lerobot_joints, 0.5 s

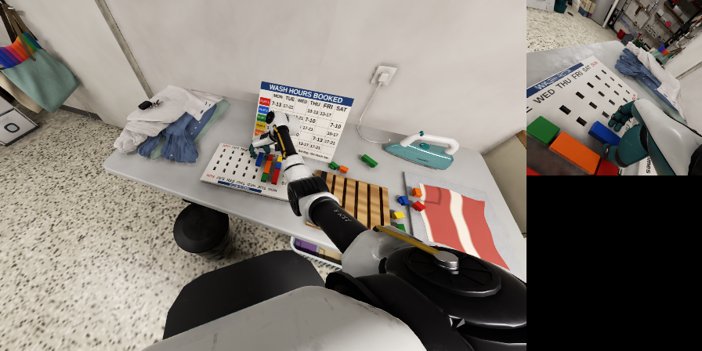R joints 46 6 56 38 -82 -63, 622 -183 794, 2 2 -100, 49 87 3, 29, tips 16 24 125, 24 68 125, 7 68 125, -10 43 56, -22 42 51. Torso joints 328. Base. Head -17 52. Camera 88 -26 1419, 55 -18 -81, -30 -95 1
{"j1.pos": 46.2, "j2.pos": 5.6, "j3.pos": 56.5, "j4.pos": 38.3, "j5.pos": -81.7, "j6.pos": -63.2, "grip.pos": 30, "thumb_x.pos": 15.6, "thumb_y.pos": 24.3, "thumb_z.pos": 124.8, "index_x.pos": 23.6, "index_y.pos": 68.4, "index_z.pos": 125.0, "middle_x.pos": 6.6, "middle_y.pos": 67.7, "middle_z.pos": 125.3, "ring_x.pos": -10.2, "ring_y.pos": 42.9, "ring_z.pos": 55.8, "little_x.pos": -21.9, "little_y.pos": 41.7, "little_z.pos": 50.9, "t1.pos": 328.5, "forward.pos": 0.0, "left.pos": 0.0, "turn_left.pos": 0.0, "pan.pos": -17.3, "tilt.pos": 51.7}

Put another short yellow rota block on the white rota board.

{"j1.pos": 38.2, "j2.pos": 14.6, "j3.pos": 72.6, "j4.pos": 40.6, "j5.pos": -83.2, "j6.pos": -47.6, "grip.pos": 32, "thumb_x.pos": 15.7, "thumb_y.pos": 23.4, "thumb_z.pos": 124.9, "index_x.pos": 23.6, "index_y.pos": 69.3, "index_z.pos": 125.1, "middle_x.pos": 6.5, "middle_y.pos": 69.3, "middle_z.pos": 125.1, "ring_x.pos": -10.1, "ring_y.pos": 42.5, "ring_z.pos": 63.3, "little_x.pos": -21.9, "little_y.pos": 40.3, "little_z.pos": 57.5, "t1.pos": 328.4, "forward.pos": -0.2, "left.pos": 0.2, "turn_left.pos": 0.0, "pan.pos": -17.2, "tilt.pos": 51.5}
